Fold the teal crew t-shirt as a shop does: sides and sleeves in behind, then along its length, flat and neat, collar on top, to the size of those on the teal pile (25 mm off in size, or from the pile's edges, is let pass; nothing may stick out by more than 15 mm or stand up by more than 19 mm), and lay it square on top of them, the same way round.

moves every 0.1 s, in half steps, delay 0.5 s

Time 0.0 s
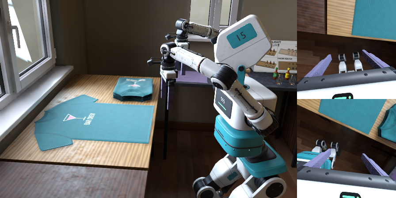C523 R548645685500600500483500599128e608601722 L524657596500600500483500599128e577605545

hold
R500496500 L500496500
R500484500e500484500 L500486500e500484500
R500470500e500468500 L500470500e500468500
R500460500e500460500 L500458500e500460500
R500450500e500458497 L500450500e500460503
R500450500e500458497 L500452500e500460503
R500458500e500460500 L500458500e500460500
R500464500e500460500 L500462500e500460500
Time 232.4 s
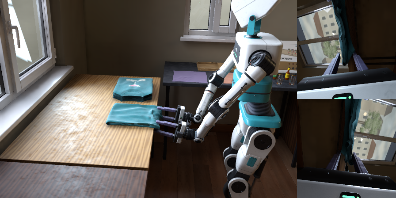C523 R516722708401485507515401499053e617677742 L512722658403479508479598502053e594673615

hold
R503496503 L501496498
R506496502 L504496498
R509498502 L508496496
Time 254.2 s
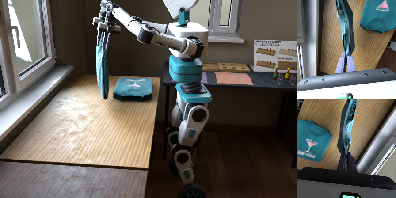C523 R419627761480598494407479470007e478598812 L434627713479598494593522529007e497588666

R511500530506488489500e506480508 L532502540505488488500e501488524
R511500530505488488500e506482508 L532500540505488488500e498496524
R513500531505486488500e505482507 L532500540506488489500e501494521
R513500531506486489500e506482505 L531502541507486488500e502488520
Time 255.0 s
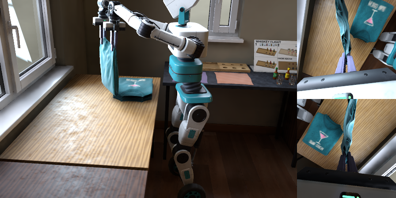C523 R423627774496600497411495454007e480591818 L447627729496600498589505546007e497582676

R516500531510484488500e506480492 L537500549511484486500
R519502531511484486500e509476492 L540502552511484486500
R517500532513484487500e510474490 L540500552513484485500
R517500532513482487500e512474489 L542500553513482485500
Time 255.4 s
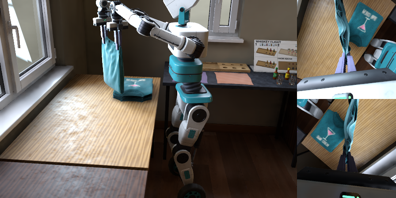C523 R426627781505600503417506445007e481587819 L454627739505600503583495555007e497581680

R517500532513482487500e512474489 L542502553514482486500
R517500532515482489500e510476490 L541500554516482484500
R519500531515482489500e511480493 L541500554517482486500
R520500529515480489500e508484496 L539500556517482486500
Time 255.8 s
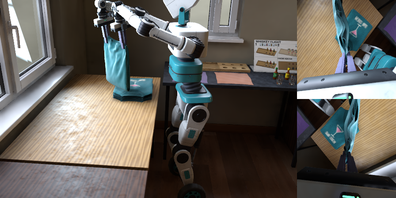C523 R430628789514598512426518436007e483583818 L463627750514598512575482564007e496582684

R520500529516480490500e508486499 L538500555516482487500
R518500528515482492500e507486501 L536500553517482488500e491528492
R517500527515482492500e509486502 L536500551517482488500
R515500526515482492500e507488504 L533500548516484490500
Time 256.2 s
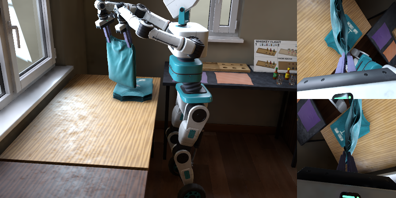C523 R434628796520595524437531429007e485577816 L472628762522594525562467571007e495585684

R515500523514484493500 L530500548515484492500
R515500523512484495500 L527500546514484493500
R513500521512484495500 L525500544514486493500
R512500520511486493500 L524500543514486493500
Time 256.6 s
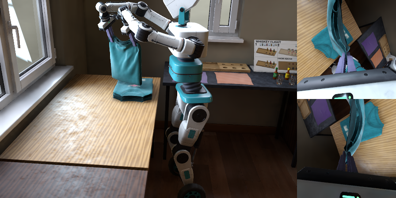C523 R438628803522590538450544425007e487573816 L481628775526588540549453573007e494589683

R513500519509486495500 L521500541512486495500
R513500519511486496500 L519500539511486496500
R512500517511486496500 L521500538511486496500
R511500515510486498500 L521500538511488496500
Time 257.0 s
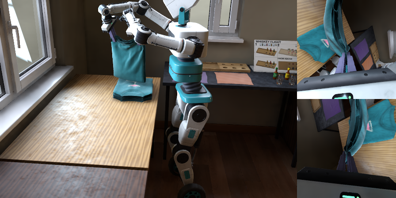C523 R441628808520584550463553424007e489571818 L487628785525582552536443573007e493593682

R510500516510488498500 L518500535511488496500
R510500516508488496500e509490505 L516500534511488496500
R510500513508488496500 L514500533510488498500e502492504
R511500512510490498500 L516500531508490496500
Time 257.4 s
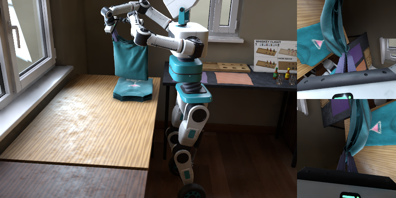C523 R444628812517579558473561425007e490569820 L492628795522576561526435571007e492595682

R510500513508490499500 L514500530508490496500
R508500512507490498500 L513500529508490499500
R508500509507490498500 L511500527508490499500
R508500509506490499500 L511500525507490498500
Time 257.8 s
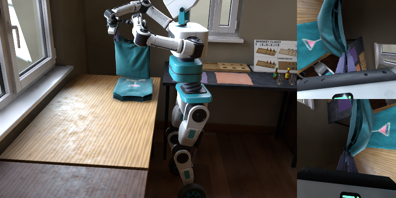C523 R446628816513575565481566427007e492567822 L496628803518570569518429568007e492596683

R506500508506490499500e509488502 L509500523506492499500
R506500508506492499500e511484496 L508500522506492499500
R506500508506492499500 L509500520506492499500
R505500507506492499500 L507498519506492499500
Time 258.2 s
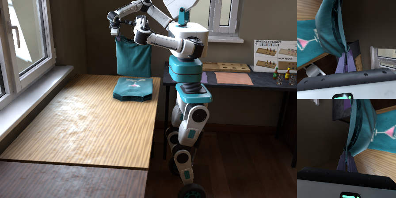C523 R448629818508571570488571430007e493566824 L499629809513566574512425565007e492594685

R505500507506494499500 L506500518506494499500
R506500505504494498500 L507500516506494499500
R506500505504494498500 L506498515504494498500
R503500505503496500500 L505500512503496500500
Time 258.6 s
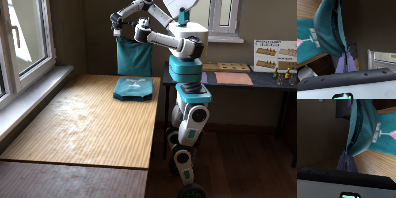C523 R450629820503568574492574433007e495564825 L501629815509563577507422562007e493592687

R500498503503498500500 L502500507503498500500
hold
R501500498
hold
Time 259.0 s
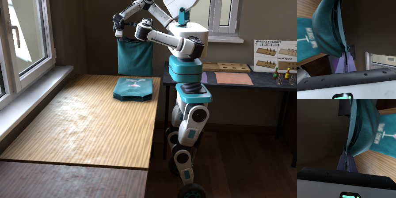C523 R451629822500565576496576435007e496563826 L502629819505560580504420560007e493589689

hold
hold
hold
hold
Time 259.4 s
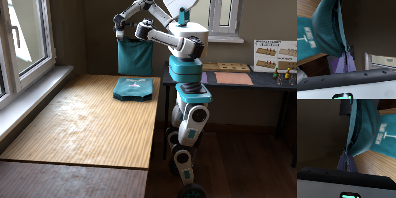C523 R451629822498564577497577436007e497562826 L503629820504559581503419559007e494588691

hold
hold
hold
hold
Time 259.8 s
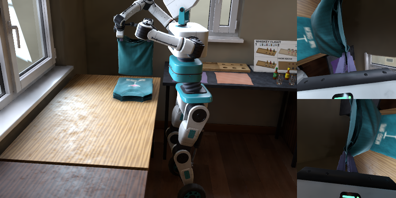C523 R452629822499564577497577436007e497562826 L503629820504559581503419559007e494588690

hold
R499500502 L502500501
R501506506 L501506506
R502512510 L502512510e502494510
R502514510 L502514510e504492511
R502514510 L501514508500498500500e501498508
R502516507 L502514507
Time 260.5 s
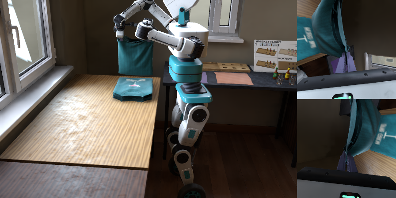C523 R452629822499564577497577436007e497562826 L503629820504559581503419559007e494588690

R502516504 L503516505
R500516503 L503518503
R500518500 L500518500
R501520496 L499520494
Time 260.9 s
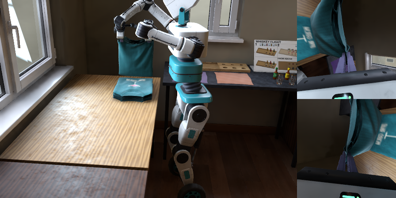C523 R452632824499564577497577436007e497563828 L503631822504559581503419559007e494587692

R500520490 L500520490
R498516483500498500500 L500518484
R498514480 L500514482
R499510479 L498510477
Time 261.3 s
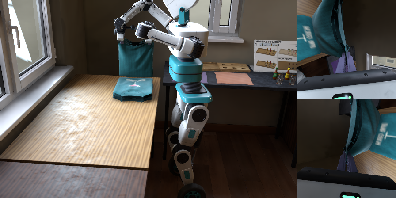C523 R452635825499564577497577436007e496565829 L503635823503559581502419559007e494588694

R499508476e495500478 L499508476
R499506473 L498506475
R497504472497500500500 L497504472
R499504470 L497504469497500500500e502494473
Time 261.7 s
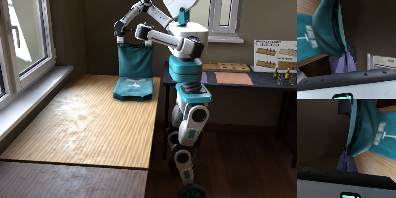C523 R452639822498564577498577436007e494566827 L503639820503559581502419559007e493590692

R497504469 L500506469e503494474
R497506469 L499506470e502502473
R499508470 L497508469498500499500e501504470
R499510470497500500500 L497510469
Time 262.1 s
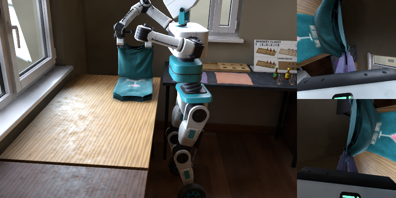C523 R452641817498564577498577436007e492567822 L503641815503559581502419559007e493591687

R499512470 L499512470
R499512470 L500512472497500500500
R499514470 L499514470
R499514470497498500500 L499514470497500500500
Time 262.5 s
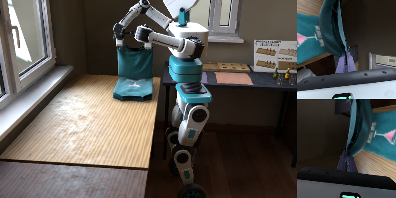C523 R451642810498565576497576435007e490568817 L502642808503560580503420560007e493590681

R499514470 L499516470
R497516472497500500500e495506475 L499516470497500500500
R497518472496500499500 L497516472496500499500
R497518472496500499500 L499518473496500499500
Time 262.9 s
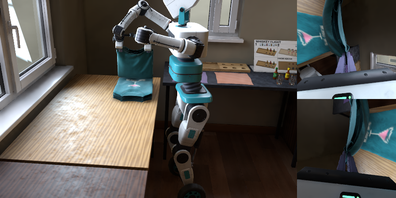C523 R451645803498566575497575434007e488571813 L502645801503561579502421561007e494591675

R496518473494500501500 L498520475496500499500
R499520473 L498520475
R499520476497498500500 L499520476497500500500
R499520476 L499520476496500502500e506498484
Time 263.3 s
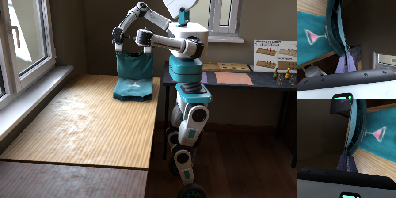C523 R451649797498568574497573432007e487573807 L502648794503563578503422563007e495593669

R498522477497500500500 L498522477e506500487
R499522479 L499522479496500499500
R499522479496500499500 L499522479
R499522479 L499522479497500500500
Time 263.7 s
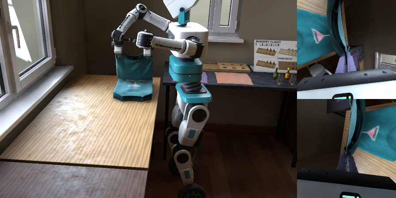C523 R450653791498570571497571430007e485576804 L501653789503565576502424565007e496595664

R500520482497500500500 L500522482497500500500
R500520482496498502500e499506486 L500520482496500499500
R500520482 L500520482496500499500
R498520483497500500500 L500520482497500500500
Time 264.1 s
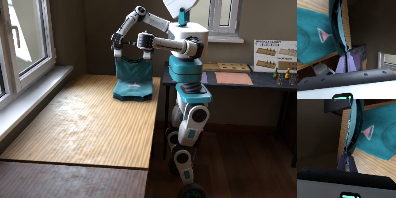C523 R450658786498571570497570429007e484579800 L501658784503567574503426567007e497595661

R498520483496500499500 L498520483497500500500
R500520484 L499520486497500500500
R499518486497500500500 L499518486497500500500
R499516486 L499516486
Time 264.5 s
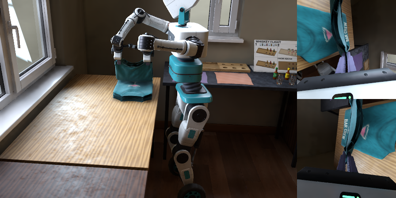C523 R450663781497573568497568427007e483582797 L501663779503569573503427569007e498597658

R499516486 L500516487497500500500
R500516487497498500500 L500516487
R499516489 L500516487
R499514489 L499514489e504500493
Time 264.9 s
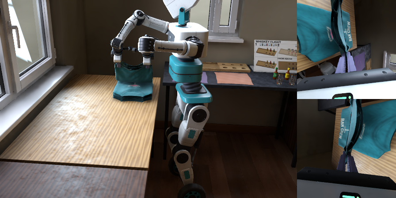C523 R450667778498575566497566425007e482585794 L501667776503570571503429570007e498599656

R500512490498500499500 L500514490497500500500
R499512492 L499512492
R499510492 L501510493
R499506494499500502500 L499506494
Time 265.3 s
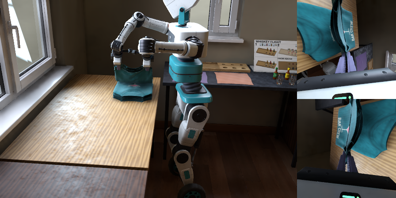C523 R450671775497576565497565424007e482588792 L500671773503571570503430571007e499601654

hold
hold
hold
R500500500
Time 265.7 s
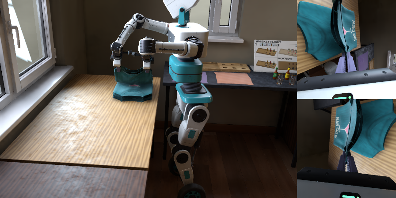C523 R450674773498576565497565424007e481590790 L500674771503572569504430572007e499601653

hold
hold
R500506497 L501506496
R501512493e502502488 L499512492
R499514489 L499514489
